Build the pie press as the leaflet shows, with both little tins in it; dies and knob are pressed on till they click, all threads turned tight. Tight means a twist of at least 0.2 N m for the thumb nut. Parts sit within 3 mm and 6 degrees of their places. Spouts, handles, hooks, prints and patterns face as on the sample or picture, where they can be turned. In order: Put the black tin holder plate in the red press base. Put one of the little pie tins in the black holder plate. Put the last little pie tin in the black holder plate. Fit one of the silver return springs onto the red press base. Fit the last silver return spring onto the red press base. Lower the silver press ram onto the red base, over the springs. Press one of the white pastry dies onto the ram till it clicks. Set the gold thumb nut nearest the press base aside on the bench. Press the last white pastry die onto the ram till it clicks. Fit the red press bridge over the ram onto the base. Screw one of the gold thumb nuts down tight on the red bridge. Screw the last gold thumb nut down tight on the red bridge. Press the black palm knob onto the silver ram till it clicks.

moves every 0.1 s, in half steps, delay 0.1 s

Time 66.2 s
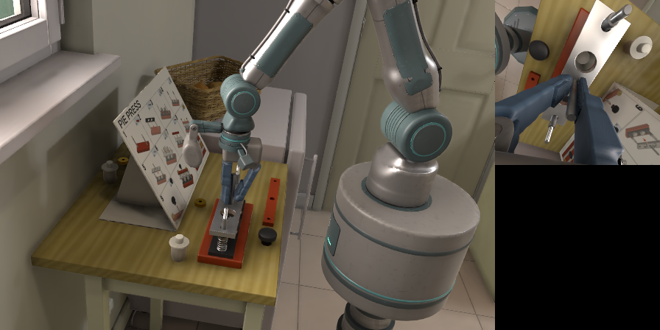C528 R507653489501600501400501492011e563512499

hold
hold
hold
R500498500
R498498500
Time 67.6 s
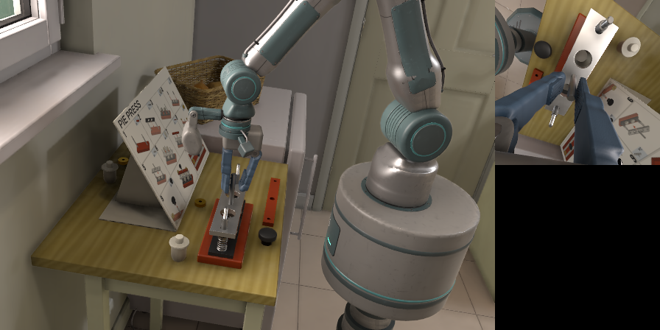C528 R506641489501600501400501492022e572508501

R496438494500498500500
R481458480498494502500
R469474467498490504511
R454496453497486506500
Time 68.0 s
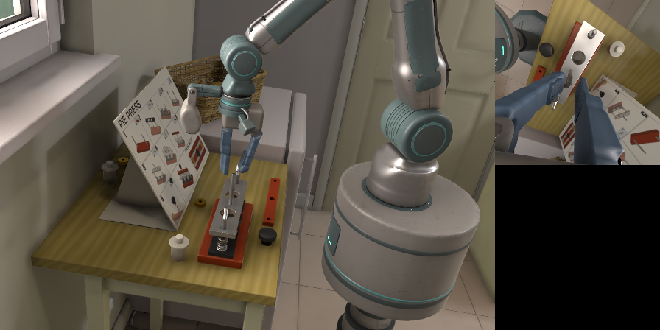C528 R504632486500600500401500490022e576506501

R446514445497482508500
R438536439497478510500
R436552436496476511500
R440566439495476511500
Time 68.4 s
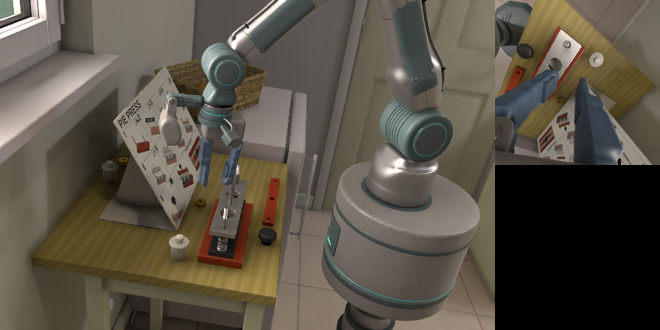C528 R492636475495600498403495477033e568510497

R446572446497478512500
R459570458497482510500
R473562469497486508500
R485548483498492506500
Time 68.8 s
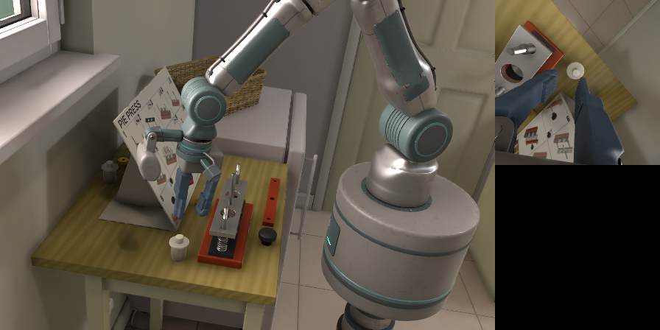C528 R482651464490599496408489463033e555518489

R494534493498496506500
R501516498
R502504501
R502498501500500500500
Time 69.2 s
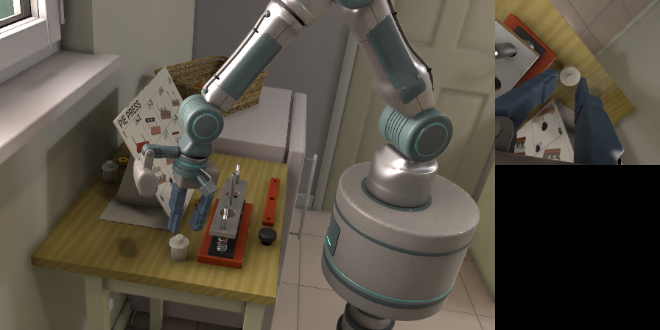C528 R480657462487599494409486461033e550522487

hold
hold
R500516504
R500534504
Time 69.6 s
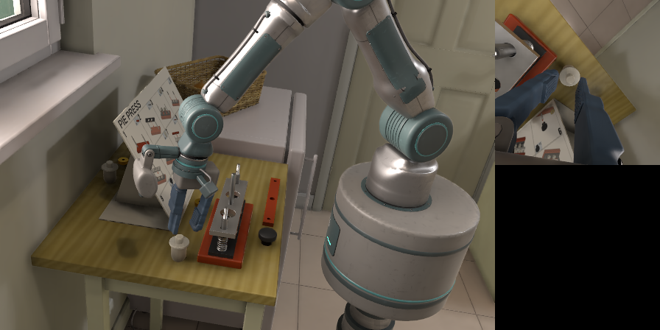C528 R480657462487599494409486461033e550523487

R500542504
R501532503
R505516502
R507504503
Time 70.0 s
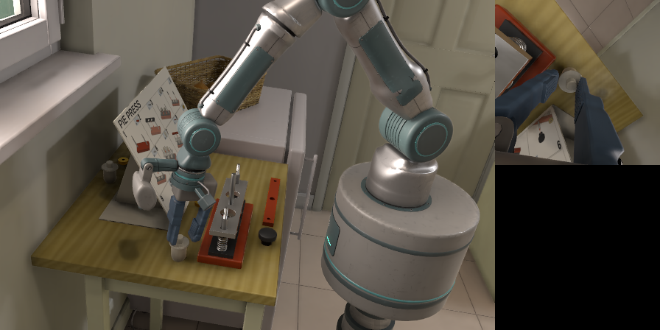C528 R480665463487599495409486461033e545526486

hold
hold
hold
R502496501500500500475
hold
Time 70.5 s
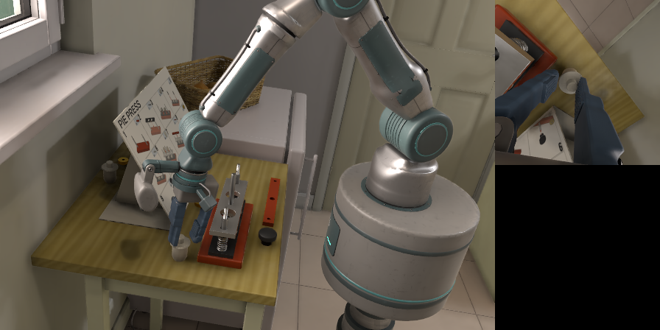C528 R480666463487599494409486461033e545526486

hold
hold
hold
hold
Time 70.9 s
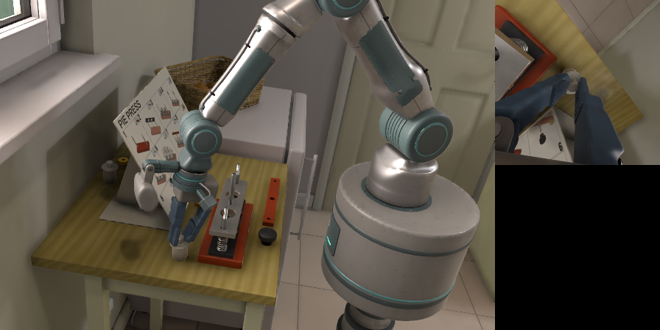C528 R480665463487599495409486461015e545526486

hold
hold
R503478503
R507454505
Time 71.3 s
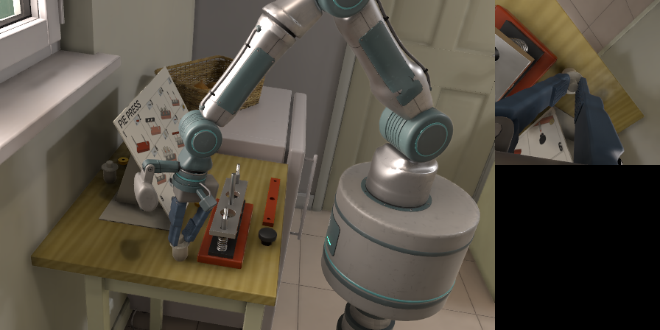C528 R480665463487599495409486461014e545526486

R514428513499496502500
R523418521498492504500
R534418526498490504500
R540428528498490504500
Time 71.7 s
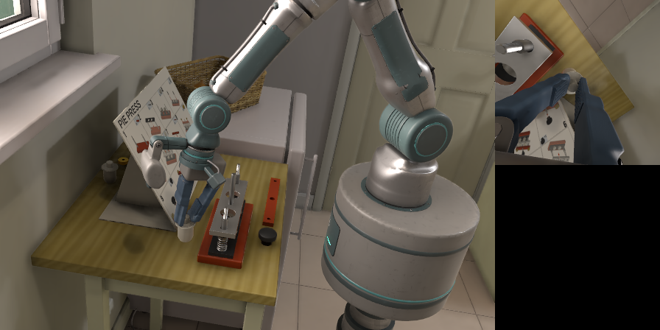C528 R483651466486599493411484458014e553519489

R543440526499490502500
R545450526499490502500
R549458527499490502500
R556464527499490502500
